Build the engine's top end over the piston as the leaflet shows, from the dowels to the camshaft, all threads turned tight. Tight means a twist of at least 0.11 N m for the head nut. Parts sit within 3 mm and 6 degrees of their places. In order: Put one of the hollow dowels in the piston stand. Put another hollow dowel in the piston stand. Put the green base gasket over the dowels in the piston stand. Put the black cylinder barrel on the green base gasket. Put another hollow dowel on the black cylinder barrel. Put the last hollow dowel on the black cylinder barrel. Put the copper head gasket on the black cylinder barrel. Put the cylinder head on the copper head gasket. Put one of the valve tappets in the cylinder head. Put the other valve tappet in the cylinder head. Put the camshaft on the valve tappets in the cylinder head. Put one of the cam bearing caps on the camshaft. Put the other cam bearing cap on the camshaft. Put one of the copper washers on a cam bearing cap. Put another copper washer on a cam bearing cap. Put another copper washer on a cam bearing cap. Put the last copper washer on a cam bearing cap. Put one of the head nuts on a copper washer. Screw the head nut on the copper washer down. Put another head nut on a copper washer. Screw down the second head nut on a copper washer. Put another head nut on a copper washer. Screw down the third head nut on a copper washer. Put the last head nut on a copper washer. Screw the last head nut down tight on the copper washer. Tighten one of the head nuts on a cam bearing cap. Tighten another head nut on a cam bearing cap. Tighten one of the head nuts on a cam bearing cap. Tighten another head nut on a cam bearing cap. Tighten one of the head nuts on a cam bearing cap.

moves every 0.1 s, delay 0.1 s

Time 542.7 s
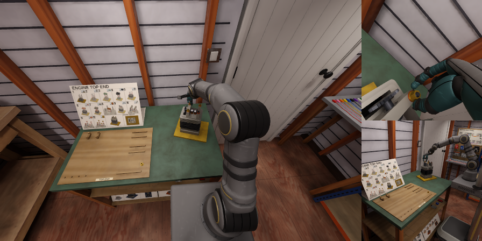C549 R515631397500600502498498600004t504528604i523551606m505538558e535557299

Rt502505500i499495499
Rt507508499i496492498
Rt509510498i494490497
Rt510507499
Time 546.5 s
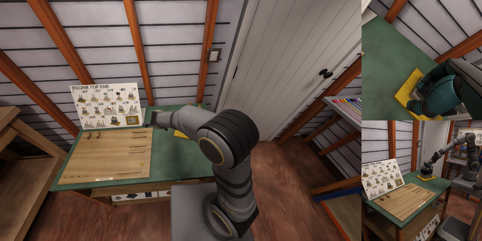C549 R480645358501600501521499598013t513522605i513557605m505537562e521552284

R455535449499509501500
R456535449499509501500
R456535450499509500500
R457534451499509500500
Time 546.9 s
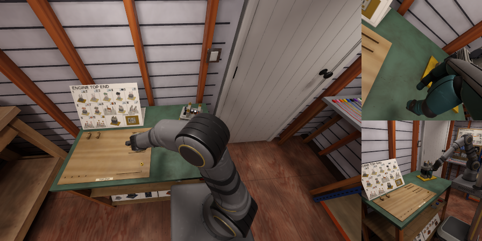C549 R466654338501600501531499595013t513522605i513557605m505537562e513554283

R462530456499508501500
R468526462499506501500
R479522475500504501500
R489520487
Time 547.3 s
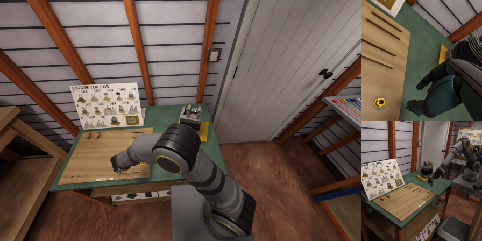C549 R453664323501600500539500592013t513522605i513557605m505537562e501562283

R496514496500501500500
R500507499
hold
hold
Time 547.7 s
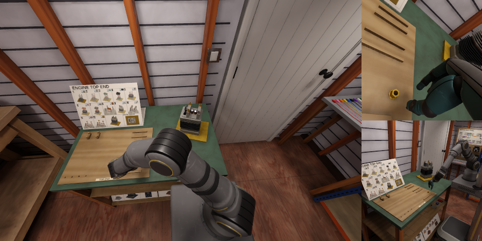C549 R451669320501600500540500591013t513522605i513557605m505537562e496566283

hold
R496505503
R492511505499501501500
R489516507499502501500
R489517507
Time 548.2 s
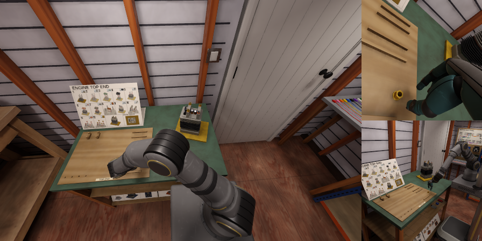C549 R449671321500600500541500591013t513522605i513557605m505537562e495568284

R493516505
R497514502
R500512501
R500508500
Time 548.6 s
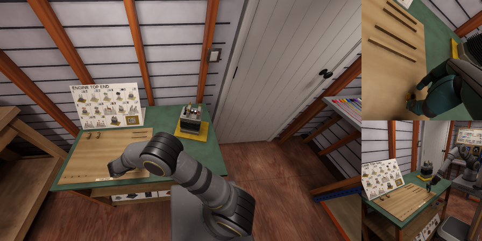C549 R447677323500600499542501591013t513522605i513557605m505537562e491573285

R500505500
hold
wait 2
Rt500506500i500495500
hold
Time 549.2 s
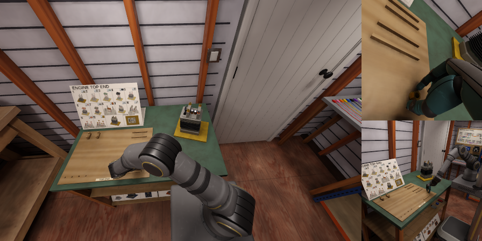C549 R446679322500600499542501591013t513522605i513557605m505537562e490574286

Rt500506500i500495500
Rt500505500i500495500
Rt500505500i500495500
Rt500501500i500498500
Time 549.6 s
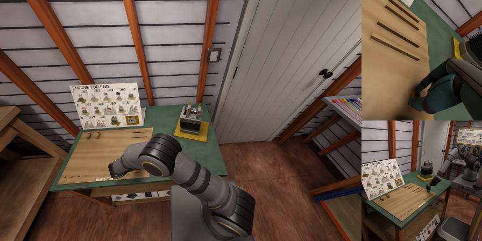C549 R446679322500600499542501591004t513528605i513552606m505537562e490574286

Rt501505498i501495498m500500499
Rt501509496i502491496m500500497
Rt501510496i502491496
Rt501510497m500500497
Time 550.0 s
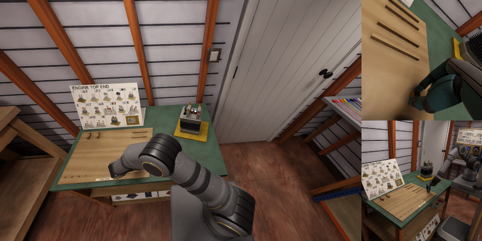C549 R446679322500600499542501591002t513529605i513550605m505537561e490574286

Ri501491497m500500497
hold
Rm500500497
hold
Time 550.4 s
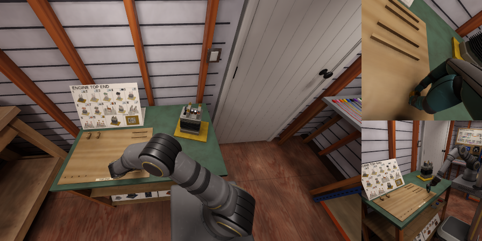C549 R446679322500600499542501591002t513529604i513550605m505537558e490574286

R501496501
R501490501m500500498
R502484502
R504479503
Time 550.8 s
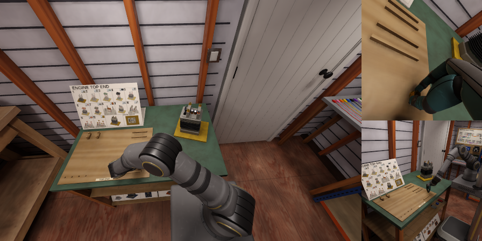C549 R446678323500600499542501591002t513529604i513550605m506537555e491574285

R510474510498497501500m500501498
R519470520496493502500
R528464531494489502500
R535458540492487503500
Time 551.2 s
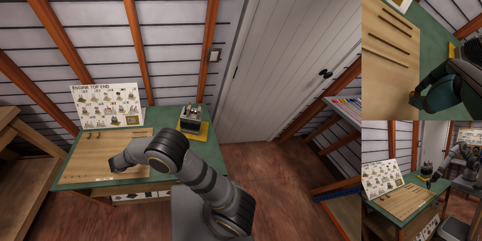C549 R449670325499600497539503592002t513529604i513550605m506538553e496567286

R538453544490485503500
R540451547489485503500
R540451547489484502500
R541452548491484501500
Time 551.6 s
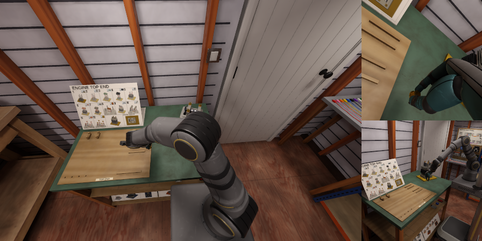C549 R461654339497599486523514596002t513529604i513550605m506538553e513556288

R542454549493483500500
R544456549496483500500
R545459549498482500500
R547461549501482500500
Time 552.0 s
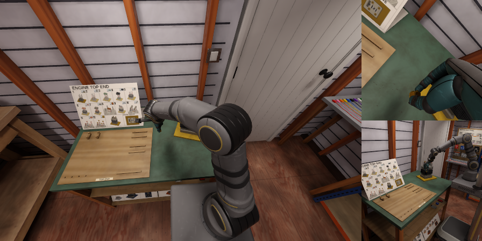C549 R475638356499597476504524597002t513529604i513550605m506538553e526552290

R550463548504482500500
R553465545507482501500
R557468541509482502500
R560471536510481502500
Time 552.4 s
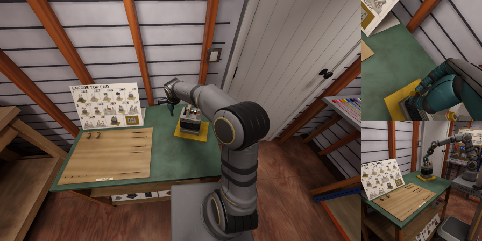C549 R491628375503598480484520597002t513529604i513550605m506538553e532555293

R564479526511481503500
R566492514511481503500
R561502498509483503500e531496484
R548507483507486502500
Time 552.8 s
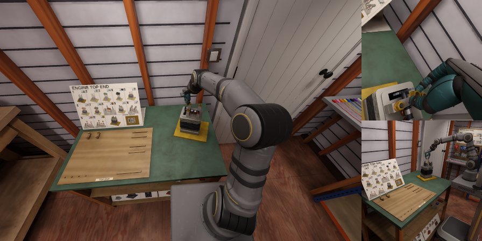C549 R512620386502600493462508592002t513529604i513550605m506538553e542554292

R531508478504490502500
R516512482
R507513491
hold
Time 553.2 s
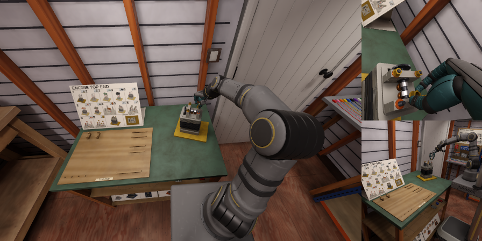C549 R525623380500600500450500586002t513529604i513550605m506538553e548551285

R501504500500499500500
hold
hold
hold
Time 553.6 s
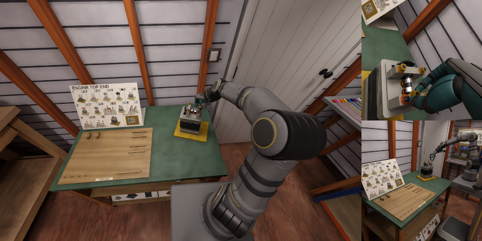C549 R526625379500600500449500586002t513529604i513550605m506538553e548552285

R503501501496500507500
R505504501492500514500
R507505503489500519500
R506506503489500519500
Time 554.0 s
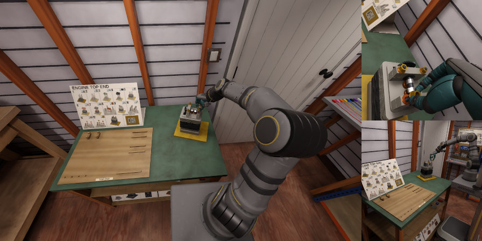C549 R528623377491599494448500585002t513529604i513550605m506538553e553550285

R504505503493500514500
R502504501
R501502500499500502500
hold
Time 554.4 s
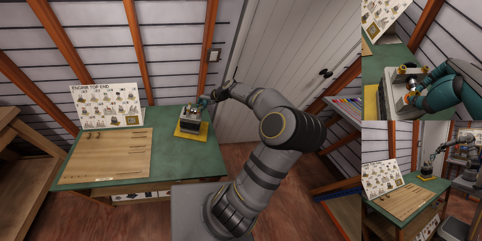C549 R527628380475596487449499586002t513529604i513550605m506538553e557557291

R499500500
R499500500
R498500499501500499500
R498500499501500498500
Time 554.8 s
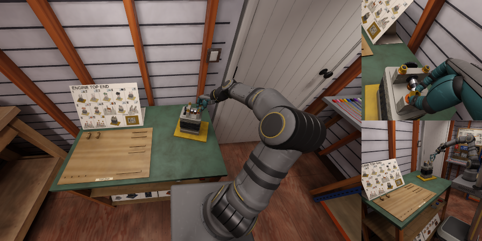C549 R527628380476596486448499586002t513529604i513550605m506538553e557557292

R498500499503500494500
R498500499505500491500
R497500498507500489500
R498501498508500488500
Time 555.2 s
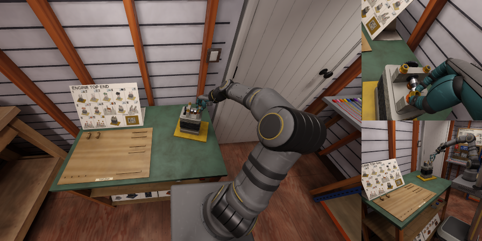C549 R526628379483598490449500586002t513529604i513550605m506538553e555555290

R498501499508500488500
R498501499507500488500
R499500500505500492500
R500500500
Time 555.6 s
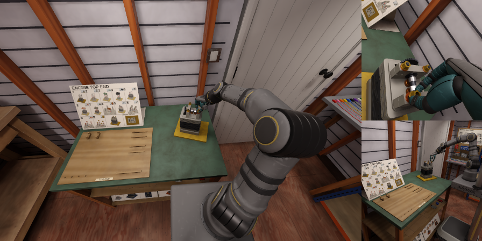C549 R526628379497600499448499586002t513529604i513550605m506538553e550553287

hold
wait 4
R500500500
R500501500
hold
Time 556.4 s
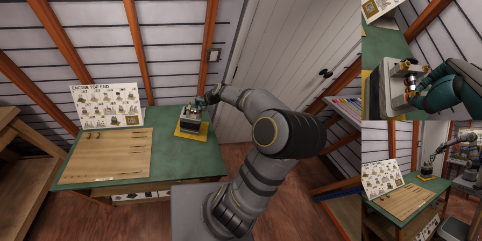C549 R526629379499600501448499586002t513529604i513550605m506538553e549552286

hold
hold
hold
R500501500
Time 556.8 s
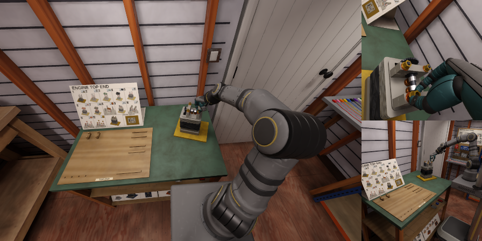C549 R526629379499600500448499586002t513529604i513550605m506538553e549552286

R500502500
R500503500
hold
R500502500
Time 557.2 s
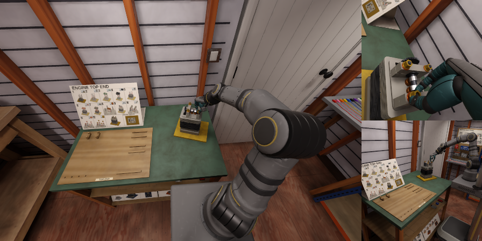C549 R526630379499600501448499586002t513529604i513550605m506538553e549552286

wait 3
Rt501505498i501496498m500500501
Rt500496500i500504500m500500502
Rt499495500i501505500
Rt495497500i504503500m500500502
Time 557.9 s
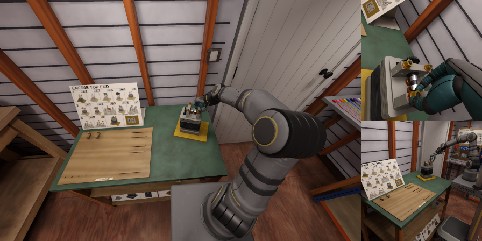C549 R525630379499600500448499586005t512528604i513552605m506538554e549552286

Rt491501500i508499500m500500502
R501499501t490504500i509496500
Rt494506500i507494500m500500502
Rt500507500i501493500
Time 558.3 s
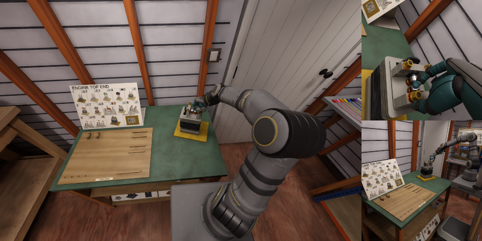C549 R525630379499600500448499586005t503528604i522552605m506538556e550552286

Rt506510499i496490498
Rt509511498i494489496
Rt510507499i496494498
Rm500500501
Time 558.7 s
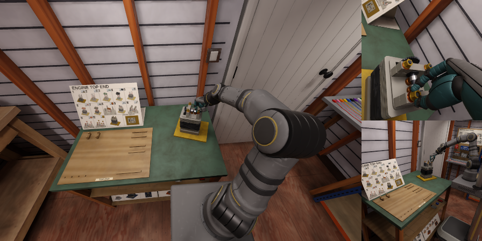C549 R526630379499600500448499586000t504533604i520545605m506538557e549552286

Rt510507498i498495498
Ri497494497
Rt509509497
Ri497492497
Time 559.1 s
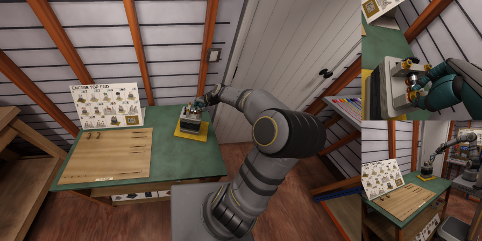C549 R525630379499600501448499586000t507530605i518548605m506538558e550552286

Rt508511496
Rt508511496
hold
Rt503499500i498502500
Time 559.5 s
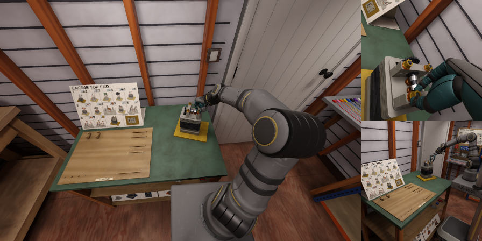C549 R526630379499600501448499586002t511529605i514550606m506538558e550552286

Rt502496500i498505500
hold
Rt497497499i502503499
Rt493500500i507500500
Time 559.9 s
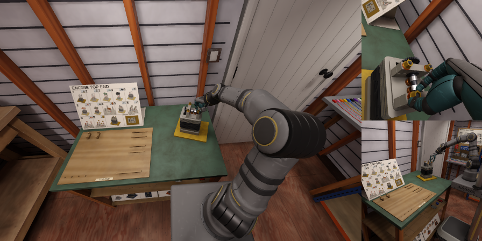C549 R525630379499600500448499586007t513526605i513554605m506538558e550552286

Rt489503500i510497500
Rt491505500i509495500
Rt497507499i504494499
Rt504509499i498492498
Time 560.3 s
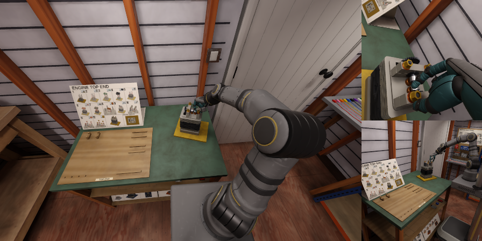C549 R525630379499600500448499586003t502528605i523551605m506538558e550552286

Rt508511498i495489497
Rt510508499i495492498
hold
Ri497495498
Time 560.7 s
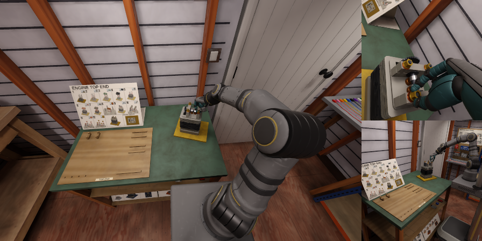C549 R526630379499600500448499586000t505531605i520545605m506538558e549552286

Rt507509497
Ri497495497
Rt506510496
Rt506510496i497494497
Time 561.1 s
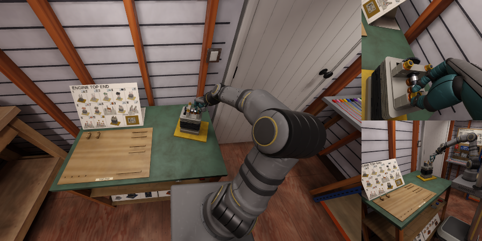C549 R525630379499600500448499586000t510530605i517546604m506538558e550552286

Rt506511496
hold
Rt500499500i498503501
R503500501t498496500i498506501
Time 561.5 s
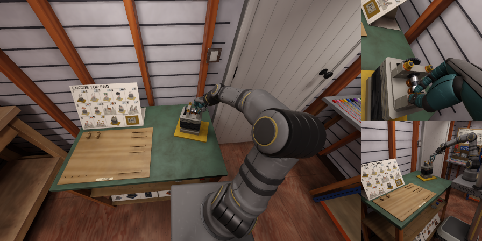C549 R526627377499600500447499585000t515531604i514547605m506538558e552549284

Rt498494500i498507500
Rt497496500i501505500
Rt493498500i505502500
Rt490502500i509498500
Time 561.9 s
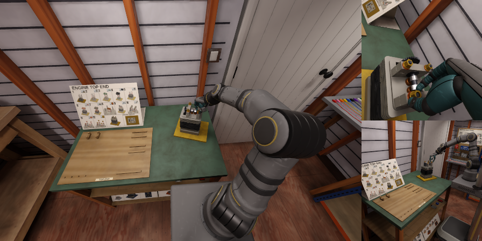C549 R526630379499600501448499586008t513526604i514555605m506538558e550552286

Rt490505500i510495500
Rt494506500i506494500
Rt501508499i500492499
Rt507510498i496490497
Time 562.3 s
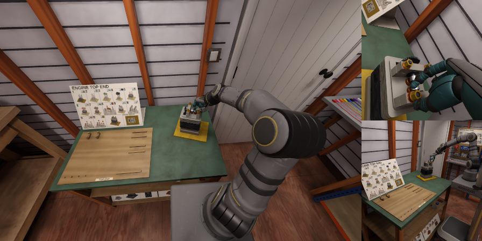C549 R526630379499600501448499586001t502530605i524550605m506538558e550552286

Rt509511498i495489496
Rt509507499i496494498
hold
Rt509507498i497494497
